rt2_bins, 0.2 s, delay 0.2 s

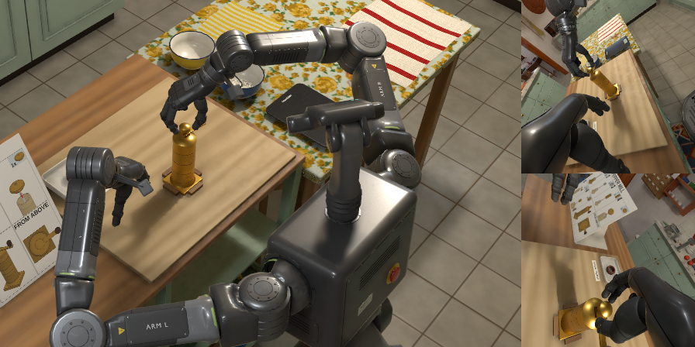R 507 -101 203, 1 0 -100, 62 79 0, 31, tips 15 24 124, 23 70 125, 6 70 126, -10 41 66, -21 40 59. L 419 170 233, -1 -1 -100, -26 97 0, 94, tips 15 7 125, 24 -101 125, 6 -102 126, -10 -40 66, -21 -39 59. Base. Camera -418 1008 1571, 37 -58 -72, -78 -61 9

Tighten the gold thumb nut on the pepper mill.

0 128 128 128 127 129 211 173 128 128 128 128 128 128 128 128 128 128 128 128 128 128 128 128 128 128 128 128 128 6 128 128 128 128 128 128 128 128 128 128 128 128 128 128 128 128 128 128
